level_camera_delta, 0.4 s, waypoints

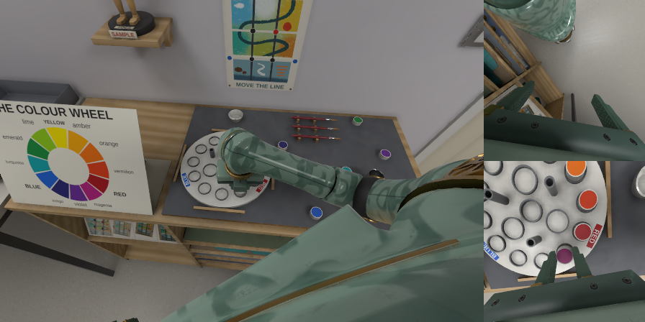R -4 549 300, -1 99 16, 100 1 -1, 30. L -327 722 -56, -3 99 10, -77 4 -63, 110. Base. Head -30 55. Camera 1427, 0 82 57, 100 0 0

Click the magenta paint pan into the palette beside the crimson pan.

R501515499500500500470 L500500500 B500500500 E501500
